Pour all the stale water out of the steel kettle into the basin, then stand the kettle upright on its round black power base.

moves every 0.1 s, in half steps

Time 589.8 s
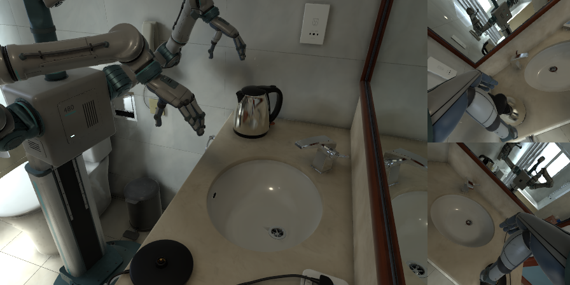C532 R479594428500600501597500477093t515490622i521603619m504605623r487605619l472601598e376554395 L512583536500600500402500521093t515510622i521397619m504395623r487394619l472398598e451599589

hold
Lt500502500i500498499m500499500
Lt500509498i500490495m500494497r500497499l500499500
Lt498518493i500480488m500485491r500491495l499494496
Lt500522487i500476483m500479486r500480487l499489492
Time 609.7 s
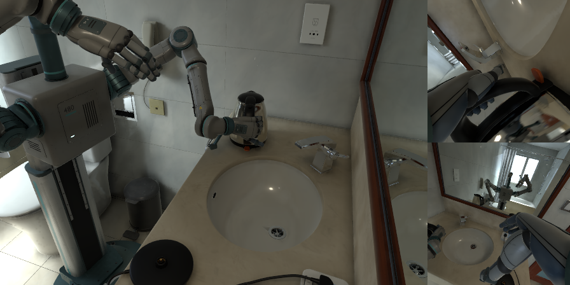C532 R458553415528589537592486464093t515490622i521603619m504605623r487605619l472601598e351562384 L542642516548520586413498549000t564405580i521465571m505466571r489467570l473463569e472575549

L498500500i500500496
Li500500496m500500495r500500496
L498494500
L500486498502500498500i500500496m500500495l500500498
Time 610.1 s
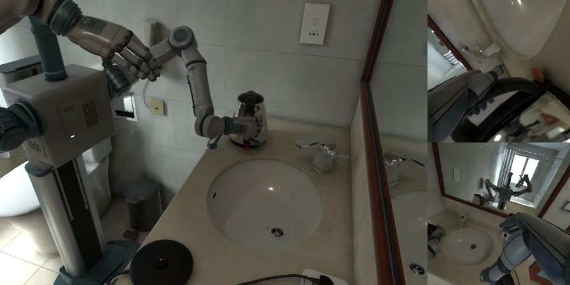C532 R458553415528589537592486464093t515490622i521603619m504605623r487605619l472601598e351562384 L541642516548520586413498549000t565405579i521466569m505468569r489468568l473463568e472575549

L500474496504500498500i500499498m500499498r499500499l500500499
L501464494506500501500i500499497m500499497r499500498
L501456494508500501500l499500499
L501448494508500501500r500499497l498501498e491486509
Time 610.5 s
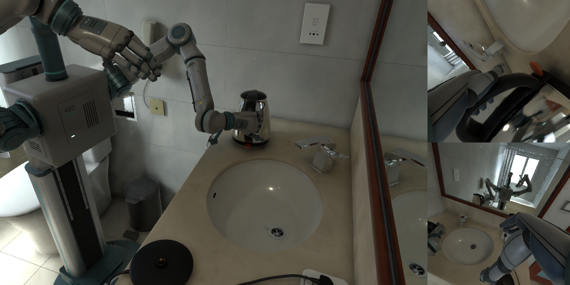C532 R458553415528589537592486464093t515490622i521603619m504605623r487605619l472601598e351562384 L542635515547517586413496549000t565405579i521465570m505468568r489469568l475462573e470572549

L499448494508500503500t499500501i501500494m500499493r500500495l498502493
L499450494510500503500
L498462496512500501500
L498478498i500500494m500499493r500500495
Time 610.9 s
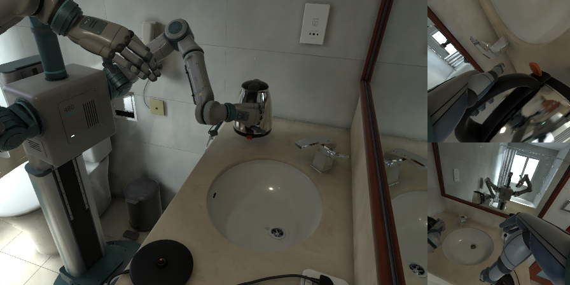C532 R458553415528589537592486464093t515490622i521603619m504605623r487605619l472601598e351561384 L542626515547514587413492548000t565404578i522466568m505469566r489470566l475463571e468569551

Li500500494r500500495
Li500500494m500499493r500500495
Lr500500495l498501494
Li500500494m500499493r500500495
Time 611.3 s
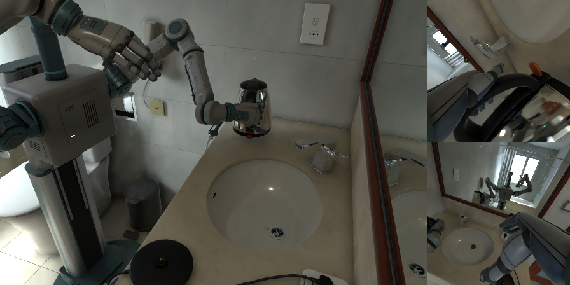C532 R458553415528589537592486464093t515490622i521603619m504605623r487605619l472601598e351561384 L542626515547514587413493548000t565404578i521467567m505470564r489471564l475464570e468569551

Lr500500495
L494494497r500500495
L496494498506500503500i501500494m500499493r500499495
Lr500499495
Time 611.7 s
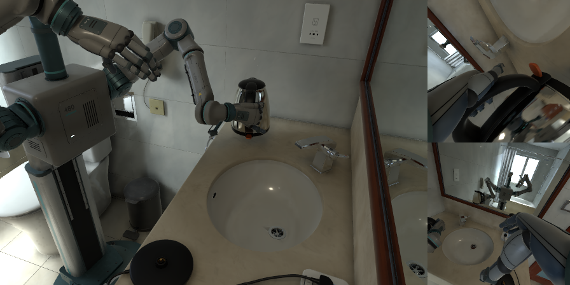C532 R458553415528589537592486464093t515490622i521603619m504605623r487605619l472601598e351561384 L542626514547513587413492548000t565404578i522467566m505471562r489471563l474464569e468569551

L498494500
Lr500499495
L494494495
L485492472504508502500i500499494m500499493r500499495
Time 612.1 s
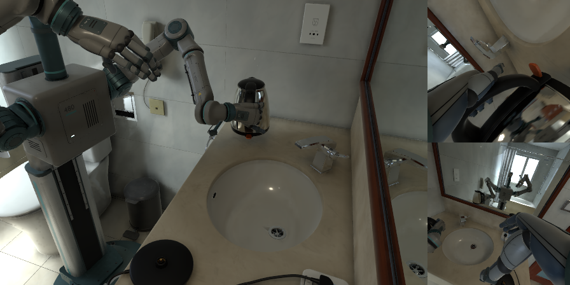C532 R458553415528589536592486464093t515490622i521603619m504605623r487605619l472601598e350561384 L541626514547513587413492549000t565404578i522468566m505471562r489471563l474464569e468569550

L473490447502516502500e499494490
L463488430500520504500
L457488422501522506500r500499495
L456486413502526504500e499486472
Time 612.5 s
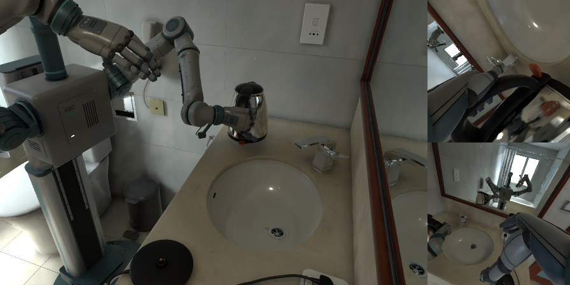C532 R458553415528589537592486464093t515490622i521603619m504605623r487605619l472601598e351562384 L534624497561516578422491562000t565404578i521468566m505471562r489472562l474464569e468566546

L452488409499528506500
L451490407499528506500
L449488407499530506500r500499495e497490468
L449488407499530506500e499494474
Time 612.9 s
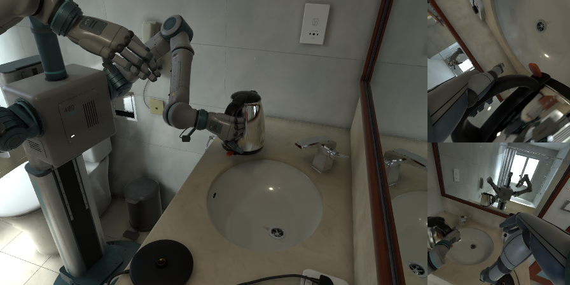C532 R458553415528589537592486463093t515490622i521603619m504605623r487605619l472601598e351561384 L524623476575521562438490578000t565404578i521468566m505471562r489472562l474464568e467564540

L450488409497530508500
L451484407495530508500
L450484409495530510500
L450484409495530510500e502500478
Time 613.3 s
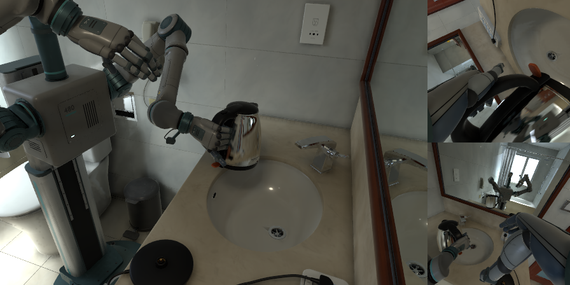C532 R458553415528589537592486464093t515490622i521603619m504605623r487605619l472601598e351562384 L514621455585529543458491590000t565404578i521468566m505471562r489472562l474464568e466562533

L452482409493530511500e504504480
L454476409489530515500
L458472414486528519500r499499495l499501496
L463468424486524521500
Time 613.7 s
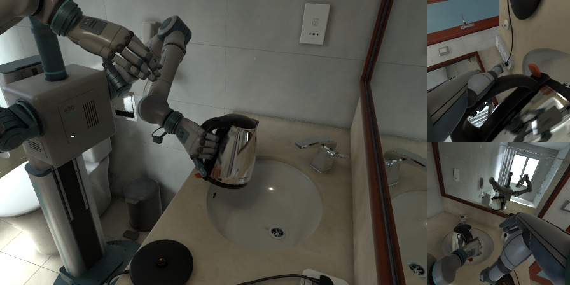C532 R458553415528589537592486464093t515490622i521603619m504605623r487605619l472601598e351562384 L505618434588543521478497598000t565404578i521468566m505471562r489472562l474465568e467562529

L472466437484520525500
L482464454481514526500
L491464467481510530500r500499495
L498464480481506532500
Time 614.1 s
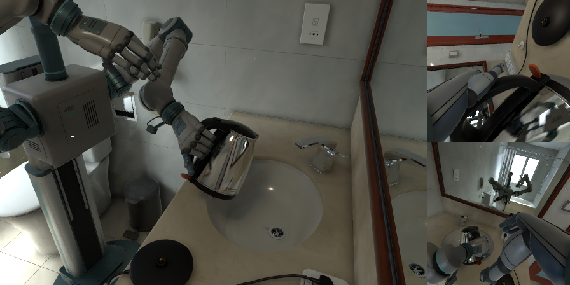C532 R458553415528589537592486464093t515490622i521603619m504605623r487605619l472601598e351562384 L501613424577563505488507599000t565404578i521468566m505472561r489472561l474465567e467563530

L503468490483502531500r500499495l499500496
L506472499485500531500e513518529
L508476503485500529500r500499495e513520529
L511480507486498525500m500498493r500499495e508514525
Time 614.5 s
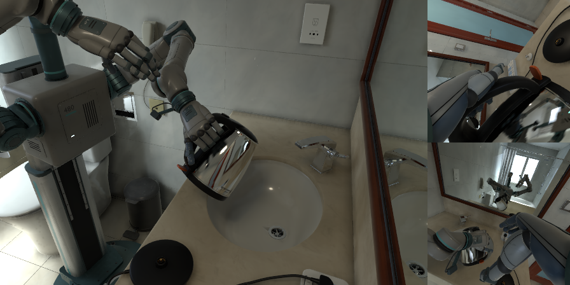C532 R458553415528589537592486464093t515490622i521603619m504605623r487605619l472601598e351561384 L503609423561579495485518597000t565404579i521468566m505472561r489472560l474465566e470567535

L513484507488498521500r500499495e506512523
L513488507490498521500r500499495e506512521
L513492507492498519500r500499495l499501497e504512516
L511492507492498515500r500499495e503510514
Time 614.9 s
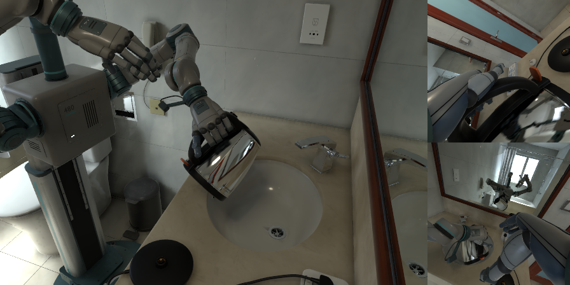C532 R458554415528589537592486463093t515490622i521603619m504605623r487605619l472601598e350562384 L506608424549587489481523595000t565405579i521468566m505472560r489473559l474466565e472570540

L508492505493498513500r500499495e503510512
L506494505493496513500i501499494r500499495l499500497e503508512
L506496505493496511500r500499495
L506496505493498511500l500500497
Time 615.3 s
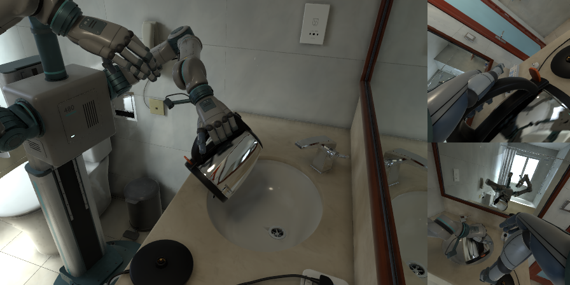C532 R458553415528589537592486463093t515490622i521603619m504605623r487605619l472601598e351562384 L507609425541590483476528593000t565405579i521468565m505472559r489473558l473467564e472573542

L505494507495498512500r499499495
L505494507495498512500r499499495l500500497
L506496505495498512500
L506498505495498512500r500499495
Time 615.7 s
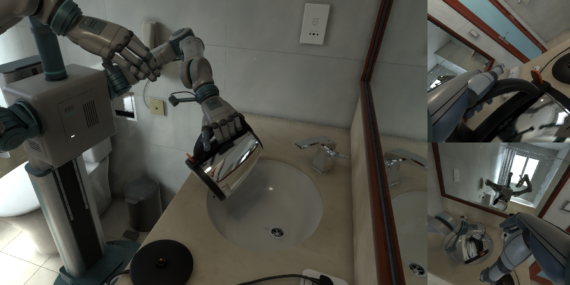C532 R458553415528589537592486464093t515490622i521603619m504605623r487605619l472601598e351562384 L509609426533592479473531591000t565405579i521468565m505472559r489474556l473467563e473575544

L508496505495498512500r500499495l499500497
L507496507495498512500
L505496507495498512500r500499495
L505496507495498512500r500499495l500500497
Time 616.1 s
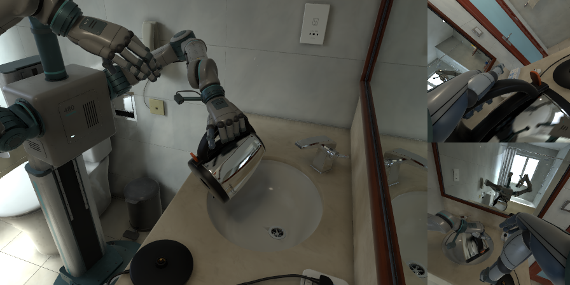C532 R458553415528589537592486463093t515490622i521603619m504605623r487605619l472601598e351562384 L511610426526593475469533589000t565405579i521468565m505472558r489474555l473468562e474577546

L507496507495498510500
L507496507495498512500r500498495
L508498505495498512500r500498495l500500497
L507498507493498511500
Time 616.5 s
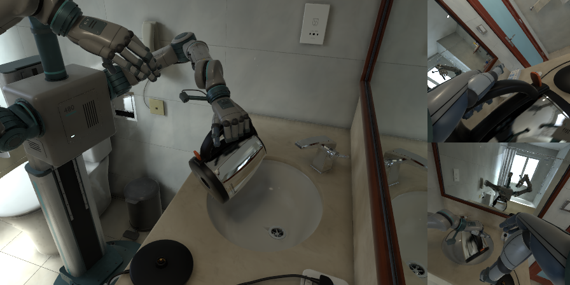C532 R458553415528589537592486463093t515490622i521603619m504605623r487605619l472601598e351562384 L513611427519594470465535587000t565405579i521468565m505472558r489475554l473469560e474579547

L507498507493498511500
L507496507495498512500l500500497
L507498507495498512500
L507498507495498512500r499498495
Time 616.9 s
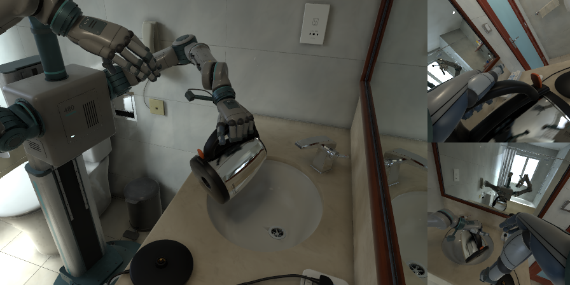C532 R458553415528589537592486463093t515490622i521603619m504605623r487605619l472601598e351562384 L515612428512593465461536584000t565405579i521468566m505472558r489475553l473470559e475581549

L509498507495498512500i501499493l500500497
L509498509495498514500
L509498509495498514500r500498495
L507498507495498512500l500500497
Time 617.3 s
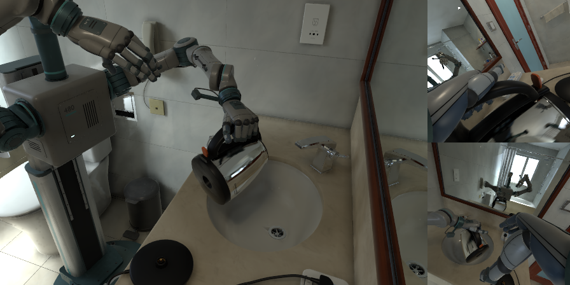C532 R458553415528589537592486463093t515490622i521603619m504605623r487605619l472601598e351562384 L517613429505592461456537582000t565405579i521469565m505472558r489475553l474470557e475584550

L507496507495498512500
L509496509495498512500r500498495
L509496509495498512500l499500497
L509496507495498514500
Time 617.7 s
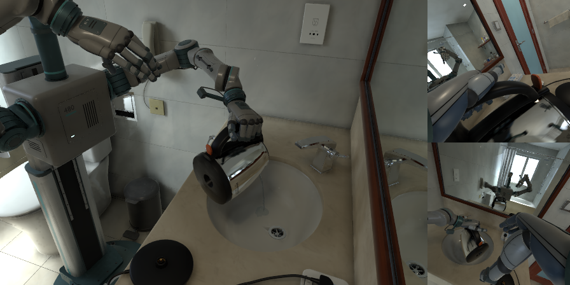C532 R458553415528589537592486463093t515490622i521603619m504605623r487605619l472601598e351562384 L519614431498590457452537580000t565405579i521469566m505473558r489475552l474471556e476586551

L509496507495498514500
L511494509495498512500l500500497
L509494509493498513500
L509492509493498513500
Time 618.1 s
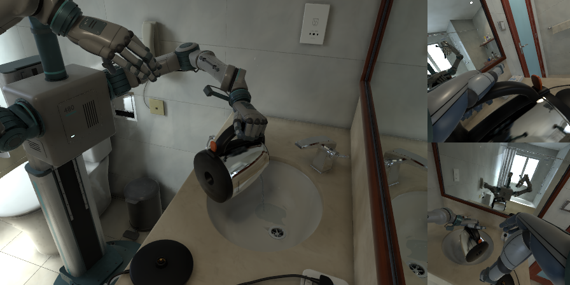C532 R458553415528589537592486463093t515490622i521603619m504605623r487605619l472601598e351562384 L521614432491587452448537577000t565405579i521469566m505473558r489475552l474471555e476589552

L511492509495498514500
L511492509495498512500
L509490507495498512500
L509492509495498514500
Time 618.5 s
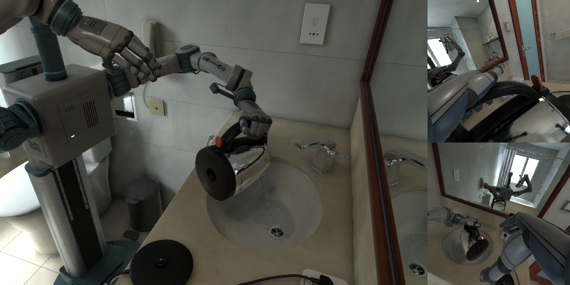C532 R458553415528589537592486463093t515490622i521603619m504605623r487605619l472601598e351562384 L524613433485584448444536575000t565405579i521469566m505473558r489475552l474471555e477591552

L509492509495498514500
L511490509495498514500
L513492509495498514500r500498495
L513492509493498513500
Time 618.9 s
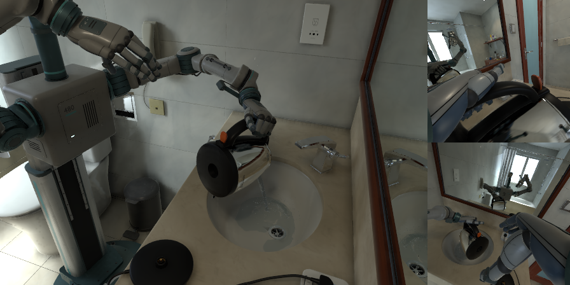C532 R458553415528589537592486463093t515490622i521603619m504605623r487605619l472601598e351562384 L526612434479580444440535572000t565405579i521469566m505473558r489475552l474471555e477593553

L515492511493498513500
L515492511495500514500
L517490514495500514500
L517492514493498513500
